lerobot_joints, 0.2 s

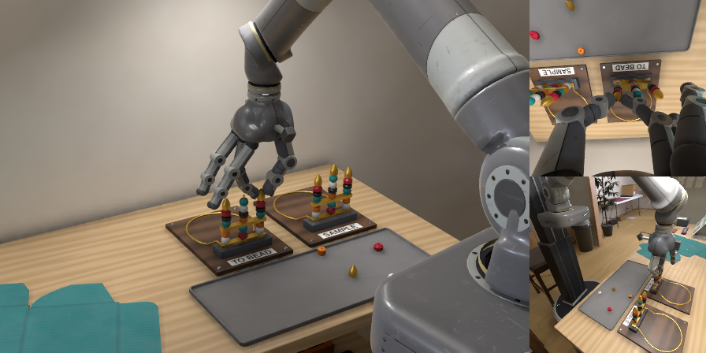R joints 10 54 -6 74 -10 61 -110, 711 -160 136, 0 0 -100, 25 97 0, 7, tips 0 -16 176, 30 109 170, 0 14 178, -30 106 170. Torso joints 845. Camera -307 724 782, 68 -60 -42, -65 -76 3
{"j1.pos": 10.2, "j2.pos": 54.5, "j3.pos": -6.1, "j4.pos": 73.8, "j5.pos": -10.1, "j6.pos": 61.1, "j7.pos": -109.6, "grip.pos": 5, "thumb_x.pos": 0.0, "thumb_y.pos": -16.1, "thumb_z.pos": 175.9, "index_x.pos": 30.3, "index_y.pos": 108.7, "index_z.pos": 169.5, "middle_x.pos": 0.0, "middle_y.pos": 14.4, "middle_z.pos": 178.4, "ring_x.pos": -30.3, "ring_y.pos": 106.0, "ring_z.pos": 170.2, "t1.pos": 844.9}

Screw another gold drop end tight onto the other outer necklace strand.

{"j1.pos": 6.7, "j2.pos": 55.1, "j3.pos": -12.1, "j4.pos": 73.6, "j5.pos": -4.1, "j6.pos": 61.8, "j7.pos": -86.0, "grip.pos": 0, "thumb_x.pos": 0.0, "thumb_y.pos": -10.8, "thumb_z.pos": 174.1, "index_x.pos": 30.3, "index_y.pos": 106.2, "index_z.pos": 171.1, "middle_x.pos": 0.0, "middle_y.pos": 5.8, "middle_z.pos": 175.4, "ring_x.pos": -30.3, "ring_y.pos": 100.0, "ring_z.pos": 173.2, "t1.pos": 844.9}
